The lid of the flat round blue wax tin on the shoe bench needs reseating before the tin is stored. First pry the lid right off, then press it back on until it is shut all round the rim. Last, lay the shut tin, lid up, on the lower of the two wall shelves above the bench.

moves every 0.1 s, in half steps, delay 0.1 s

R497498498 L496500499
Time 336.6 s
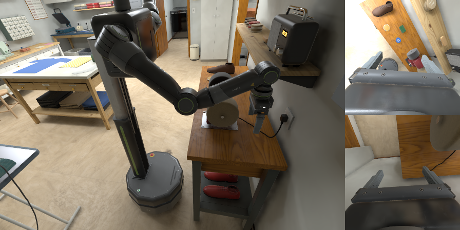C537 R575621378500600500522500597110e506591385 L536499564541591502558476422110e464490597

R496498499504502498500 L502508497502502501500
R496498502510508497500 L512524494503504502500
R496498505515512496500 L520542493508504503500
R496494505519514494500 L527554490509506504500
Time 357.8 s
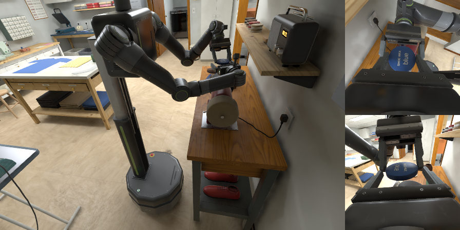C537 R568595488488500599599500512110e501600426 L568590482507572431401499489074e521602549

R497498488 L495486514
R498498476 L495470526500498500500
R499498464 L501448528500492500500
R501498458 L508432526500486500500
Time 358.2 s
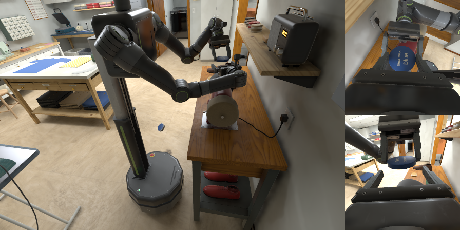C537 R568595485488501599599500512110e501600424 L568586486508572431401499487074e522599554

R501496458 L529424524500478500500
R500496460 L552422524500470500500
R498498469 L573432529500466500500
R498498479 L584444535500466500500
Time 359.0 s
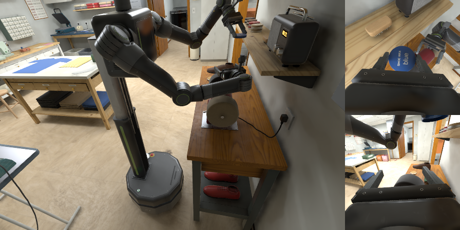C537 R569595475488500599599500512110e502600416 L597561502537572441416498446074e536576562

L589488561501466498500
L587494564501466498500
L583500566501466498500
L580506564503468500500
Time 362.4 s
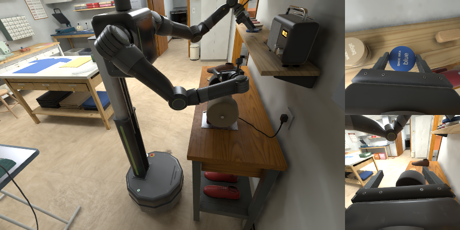C537 R566596469493506600600501507110e497605415 L626563537559572463448499415074e537567568

R476500455484508501500 L418486557500518500500
R476496452484506501500 L415502554501520498500
R475494449482506501500 L420528548500520500500
R474494451482508501500 L430554541499516502500
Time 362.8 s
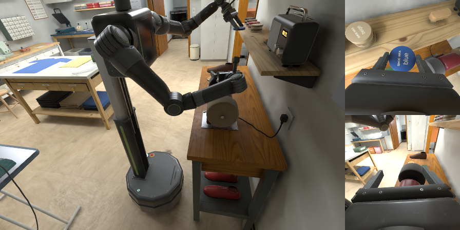C537 R561596459498518598600503501110e492609410 L609562550554572456437500423074e521561589

R476494452482508501500 L448576534499510502500
R478492452483506503500 L463588530500506500500
R478492452484506501500 L473592530
R476492452483508500500 L477594528
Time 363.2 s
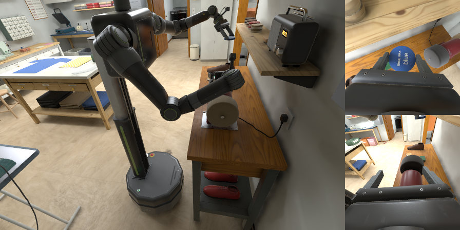C537 R557595449504531595600503495110e489611402 L599579557550572452431499427074e504559600

R474492454482508501500 L477594528
R474490454482508501500 L473592530
R474490454483508500500 L470592530501498498500
R473492455484508501500 L470590527
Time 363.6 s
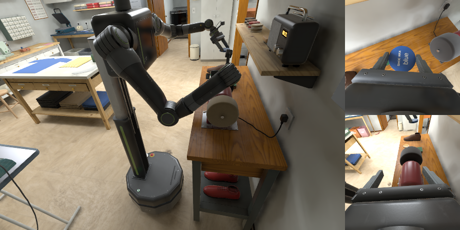C537 R552593439510544589599502488110e486611394 L594601564550572452431499427074e495566602

R474494458484508501500 L467590528
R478494462484506501500 L463588527
R481494466487506501500 L459586525
R481494469490506500500 L459580525
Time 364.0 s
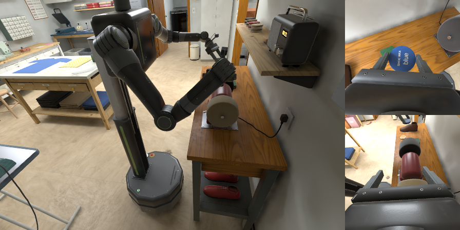C537 R547592430515555582598501482110e484610386 L587621570551571452432500427074e487573602

R482496474492504501500 L460570520
R484496478492504501500 L464556515
R489496482 L473542510
R491498486496502499500 L479528505
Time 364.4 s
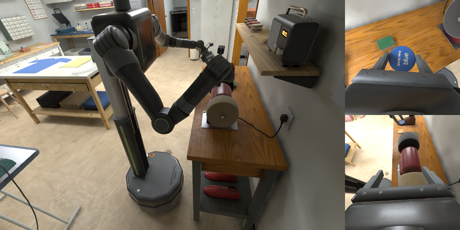C537 R544591425517560578598500478110e482609380 L580636574551571452432500427074e480580600

L488514503
hold
R496498499
L497496498
hold
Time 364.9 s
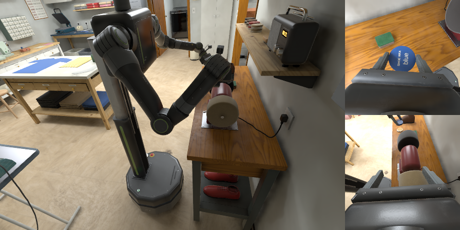C537 R543591424518561577597500477110e481609379 L578639575551571452432500427074e478582600

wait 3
L498498499
L500498500
hold
hold
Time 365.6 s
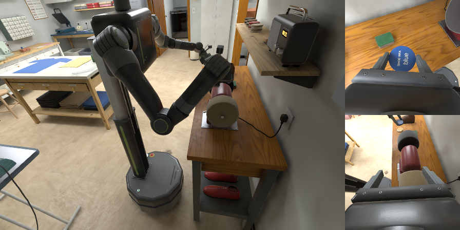C537 R543591424518561577597500477110e481609378 L578639575551571452432500427074e478582600

L497496498
hold
L498506496
L497524490500498500500
L499542484500494500500
L501556478500490500500
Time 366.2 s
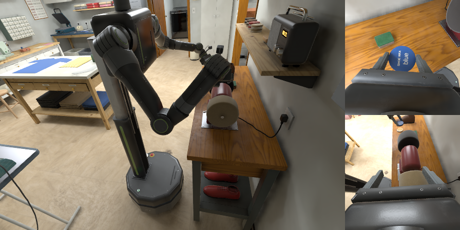C537 R543591424518561577597500477110e481609378 L578641574551571452432500426074e479584598

L501568476500490500500
L502578474500490500500
L502582474500490500500
L501582476502490501500
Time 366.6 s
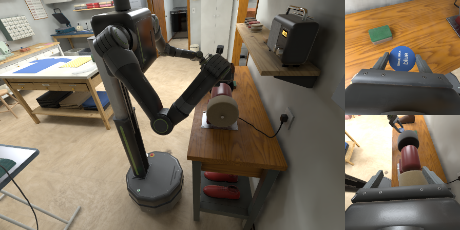C537 R543591424518561577597500477110e481609379 L579656570554571456438499422074e479596589

L499574484502492501500
L499562492
L498546496
L497532498
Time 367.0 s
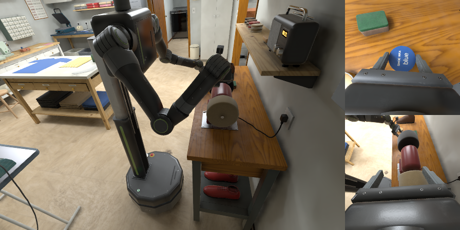C537 R543591423518561577597500477110e481609379 L580673566556572459442499419074e482605579

L496520499500500500536
hold
hold
hold
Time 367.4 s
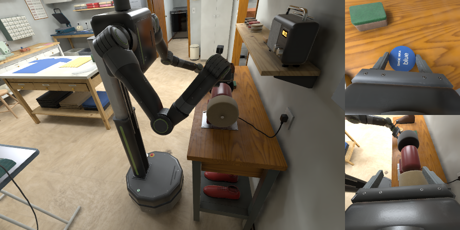C537 R543591423518561577597500477110e481609379 L580678566556572459442499419074e484607576

hold
hold
hold
hold
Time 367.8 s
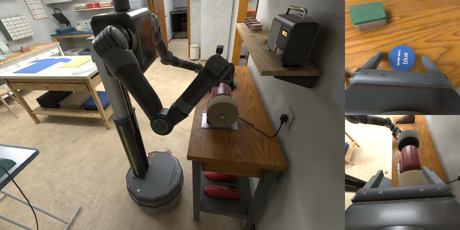C537 R543591423518561577597500477110e481609379 L579678566557572459442499419110e483607576

R499500492498498499500 L495492504
R500504480495496496500 L483476513
R498508469490494493500 L465460521
R495510456487494491500 L445450527
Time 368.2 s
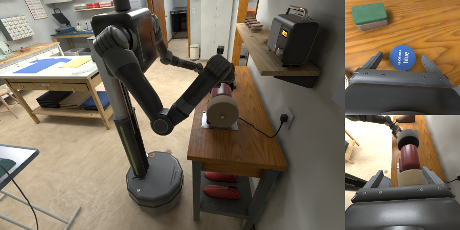C537 R544592422518562576598498479110e481608377 L578676567556572459442499419110e481606579

R495510446486492489500 L427452528500504497500
R497512440484490488500 L411462526500506497500
R500514436479488487500 L401476524498508499500
R503516432478488486500 L396488520497510498500
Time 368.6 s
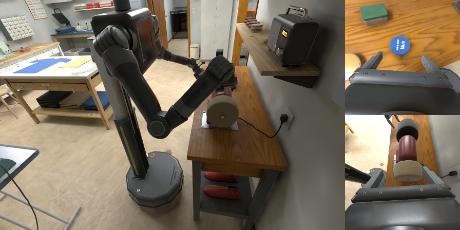C537 R544594411518569570598488486110e479605369 L563667574556572458440500420110e466597590

R501514431479488487500 L394498519498510496500
R499514430479488487500 L394502519500510497500
R499514430478486486500 L393506520500510500500
R498514432478486486500 L395510522500510500500
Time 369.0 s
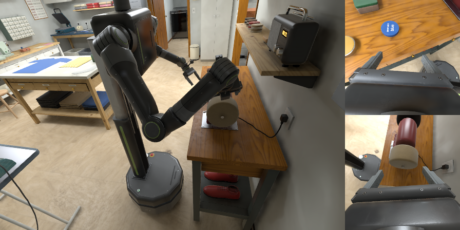C537 R545598396519577560597477498110e477601360 L540666578554570454435500424110e450587597

R498512432479488487500 L395512524500508500500
R499512430478488489500 L395514524500508500500
R499510430478486489500 L395516524500508500500
R498510432478486489500 L397516526502508501500
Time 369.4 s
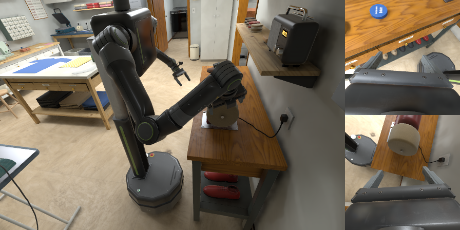C537 R545601381522584549594469513110e473596353 L517669583551571450430500429110e438579598

R498510432478488489500 L397518526502506501500
R499512430478488489500 L395520527502506501500
R498510432477486491500 L395520527502506501500
R498510432476486489500 L397520528502506501500
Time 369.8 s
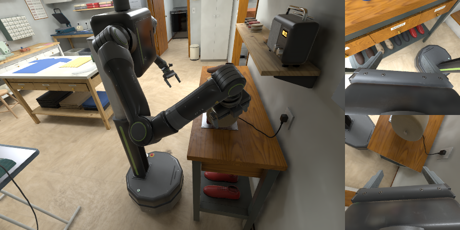C537 R546603366524589537589464528110e470592347 L494673589548571449426500432110e429576596

R501508431477486488500 L398520527500506503500
R501510431477488491500 L398520527502506504500
R500508436479488492500 L400520528503506502500
R498508442480488493500 L400520528502506501500
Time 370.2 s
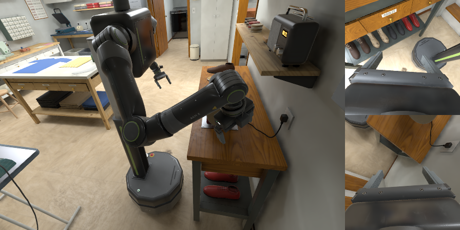C537 R546606351528593524582464543110e466589343 L472678595544573447423500436110e423577593

R500506450483490493500 L408520524502506501500
R501504458485492494500 L422516522502506501500
R501502466489494494500 L438512517500504503500
R499502474491496496500 L455510514500502503500
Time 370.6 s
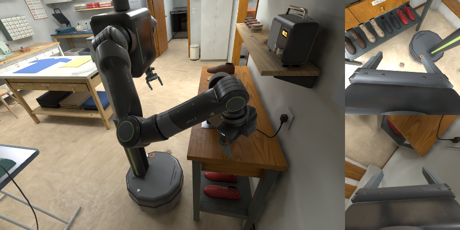C537 R547607339532594514576466555110e464587341 L452682600542574446421500439110e421581589

R499500484494496498500 L471508509502502501500
hold
hold
hold
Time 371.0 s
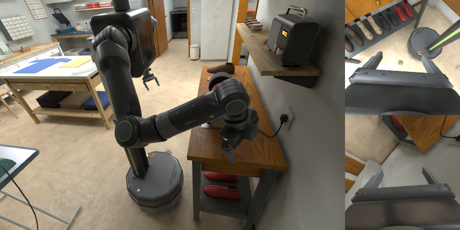C537 R547608336533594511574467558110e463586340 L445683602540574446420500440110e423584588

hold
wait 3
R499500502
L499502502
hold
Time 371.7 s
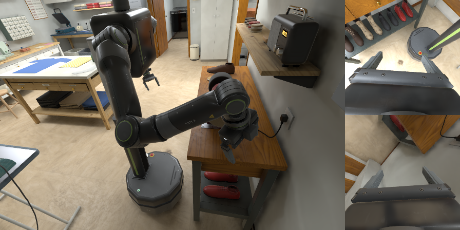C537 R547608336533594511574467558110e463586340 L445683602540574446420500440110e423584588

hold
hold
hold
L492504487500508500500
L486510472502516501500
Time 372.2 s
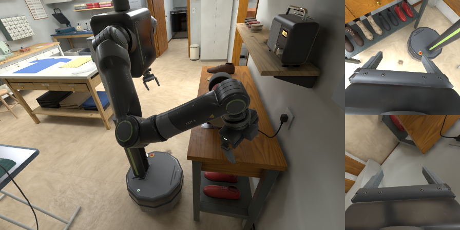C537 R547608336533594511574467558110e463586340 L446684602540574446420500440110e423585588

L481516459502520501500
L475520447500526503500
L471522439502530504500
L468522432503534502500
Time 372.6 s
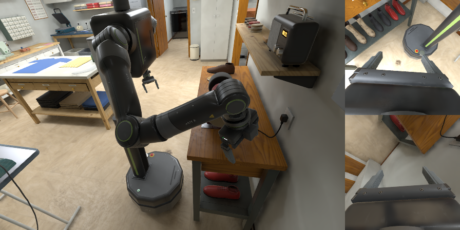C537 R547608336533594511574467558110e463586340 L442687594530575442412499453110e420585586

L467520431503534502500
L465520429502534501500
L465520429502536501500
L467520431503536500500
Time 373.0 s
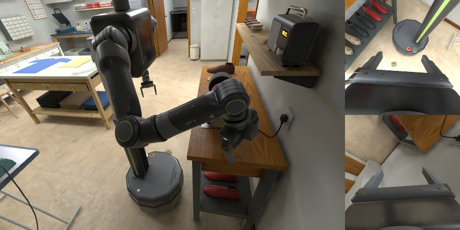C537 R547608336533594511574467558110e463586340 L435692578513577438403498477110e414585581

L467518431503534500500
L465520432503534500500
L465520432504534498500
L467518433505536496500
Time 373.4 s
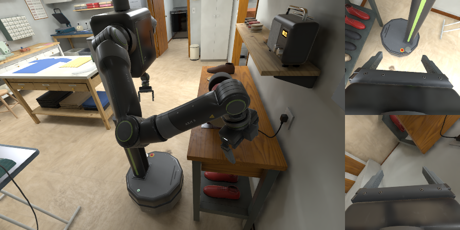C537 R547608336533594511574467558110e463586340 L428696563496579438400499504110e409587574

L467518433504536498500
L466520435504534498500
L466518435505534496500
L466516435505534496500
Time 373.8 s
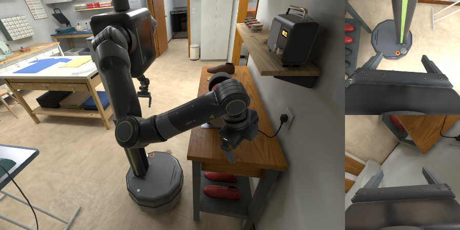C537 R547608336533594511574467558110e463586340 L421701547482581444405500531110e403590564

L469516437504534498500
R498498503 L471514441504532498500
L475510449504528498500
L479508457503524500500
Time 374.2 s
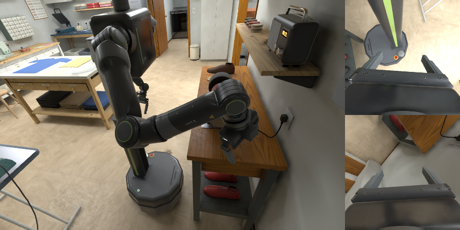C537 R547608336533594511574467558110e463586340 L415704533471584453416501554110e399593550

L485506469503518500500
L490504480501512498500
L494502491500506500500
hold
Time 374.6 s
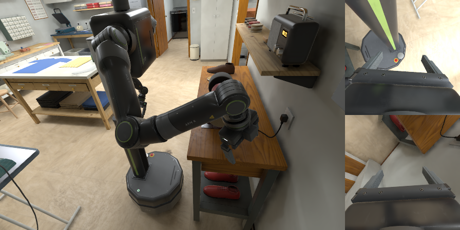C537 R547608336533594511574467558110e463586340 L412705526466585460424500565110e397594541

L499500502
hold
hold
hold
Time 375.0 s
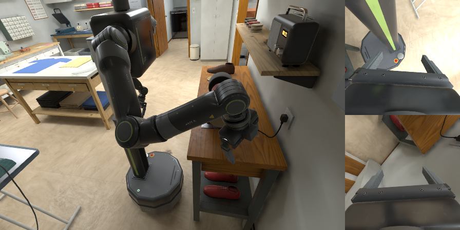C537 R547608336533594511574467558110e463586340 L411705525465585460425500566110e397595541

R499500502 L499502502
R499504502e498506499 L499506502e500506500
R498510503e498514499 L499514502e500514500
R498516503e498520499 L499520502e498520499
R498522503e498526499 L499524502e498526499
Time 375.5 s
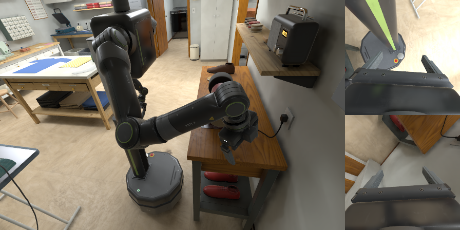C537 R547610336533594511574467558110e463588340 L411707525465585460425500566110e397596541

R498528503e500532500 L499530502e500532500
R498534503e500538500 L499536502e500538500
R499540504e499542502 L499544502e502542501
R499544504e498544503 L499548502e506546499
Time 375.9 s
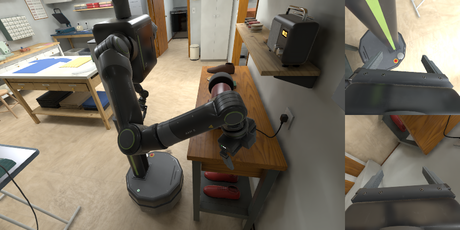C537 R547616336533594511574467558110e463595340 L411714525465585460425500566110e397603541

R499544502e496544502 L499548502e506546499
R499542502e497542500 L500544503e503544500
R499542502e497542500 L499542502e502542501
R498538503e497540500 L499540502e500540500
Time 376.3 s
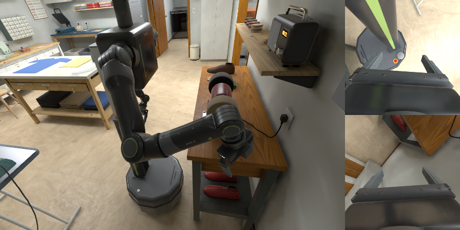C537 R547627336533594511574467558110e463604340 L411724525465585460425500566110e398613541

R498538503e498540499 L499540502e500540500
R498534503e498540499 L499538502e498538499
R499536502e500540500 L499540502e500540500
R499538502e500540500 L499542502e500542500
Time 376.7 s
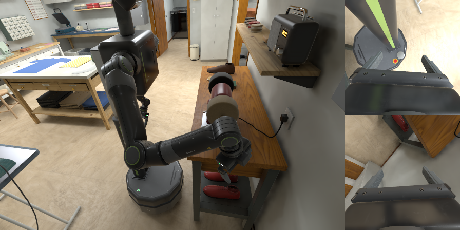C537 R547636336533594511574467558110e463613340 L411733525465585460425500566110e398622541

R500538503e500542500 L499540502e500540500
R499538504e499542502 L499540502e500540500
R498538503e497540500 L499540502e500540500
R498536503e498540499 L499540502e500540500
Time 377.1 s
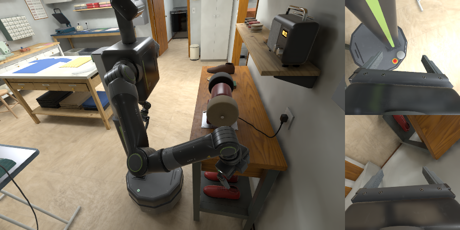C537 R547645336533594511574467558110e463622341 L411742525465585460425500566110e398631541

R499534502e498540499 L499538502e497540500
R499538502e498542499 L499542502e500542500
R499540502e500542500 L499542502e500542500
R498542503e499544502 L500544503e502542501
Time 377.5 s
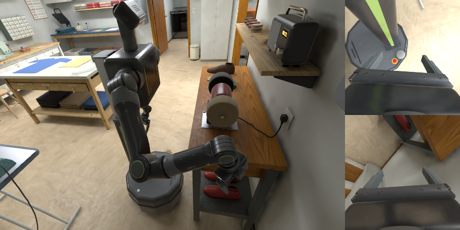C537 R547654336533594511574467558110e463631340 L411751525465585460425500566110e398640541

R498540503e497542500 L499542502e500542500
R499536502e498540499 L499540502e500540500
R499534502e500540500 L499538502e498538499
R499540502e500542500 L499542502e500542500
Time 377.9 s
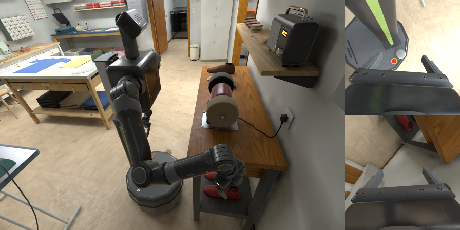C537 R547663336533594511574467558110e463640340 L411760525465585460425500566110e398649541

R499540502e500542500 L499542502e500542500
R499540504e499542502 L500542500e500542500
R499536504e498540499 L499540502e500540500
R498538503e497542500 L499542502e500542500
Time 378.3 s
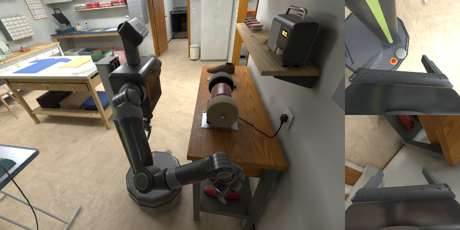C537 R547672336533594511574467558110e463649340 L411769525465585460425500566110e398658541

R499540502e498542499 L499542502e500542500
R499540502e500542500 L500542500e500542500
R499538502e500542500 L500540500e500542500
R499536502e498540499 L499540502e500540500
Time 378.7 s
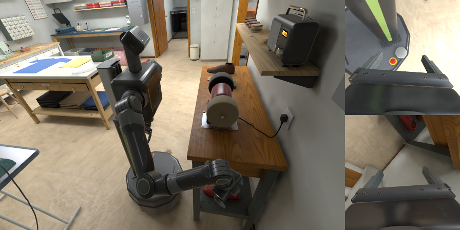C537 R547681336533594511574467558110e463659341 L411779525465585460425500566110e398667541

R499536502e498540499 L499540502e500540500
R499538502e498542499 L499540502e500540500
R499538502e500542500 L500540503e500540500
R499538502e499542502 L499542502e500542500
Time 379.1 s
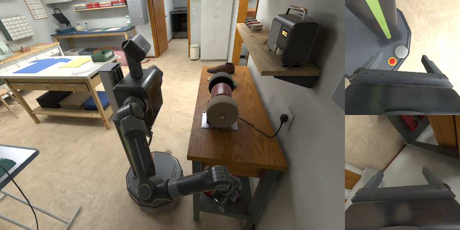C537 R547690336533594511574467558110e463668340 L411787525465585460425500566110e398676541

R498538503e498542499 L500542500e500542500
R498540503e497544500 L500544500e500542500
R499540502e500542500 L499542502e500542500
R500536503e500540500 L499538502e497538500
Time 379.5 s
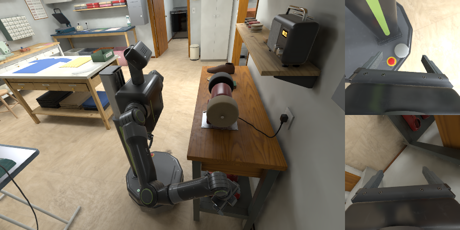C537 R547699336533594511574467558110e463677340 L411797525465585460425500566110e398686541

R500528503e501536498 L499530502e494534501
R499520502e500530497 L499524502e493528500
R499514502e500520497 L500518500e497520500
R499510502e500512500 L500512500e500512500
